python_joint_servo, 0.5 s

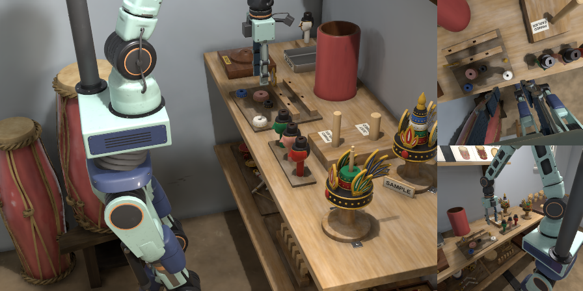R joints -15 19 7 118 -4 43 24, 415 144 193, 0 0 -100, -1 -100 0, 56. Torso joints 425. Base. Camera -64 -1462 1045, 17 82 -55, 97 -23 -4
arm.servo_j([-0.255, 0.340, 0.121, 2.064, -0.063, 0.747, 0.423])
arm.gripper.move(0.056)
torso.move(0.425)
base.move(0.000, 0.000, 0.000)

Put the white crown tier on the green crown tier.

arm.servo_j([-0.306, 0.585, 0.089, 2.095, -0.102, 0.465, 0.478])
